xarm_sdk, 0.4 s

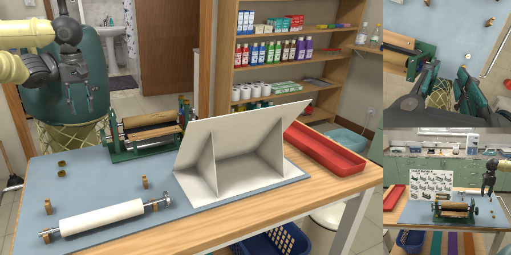R 607 -305 1097, 0 0 -100, -49 -87 0, 40. Base. Camera 1389 -724 1439, -54 70 -46, 79 61 0
arm.set_servo_cartesian([607.2, -305.4, 1097.0, 179.8, -0.2, -29.0])
arm.set_gripper_position(306)
base.move(0.0, 0.0, 0.0)

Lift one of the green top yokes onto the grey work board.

arm.set_servo_cartesian([622.4, -211.0, 1087.9, 180.0, -0.2, -29.0])
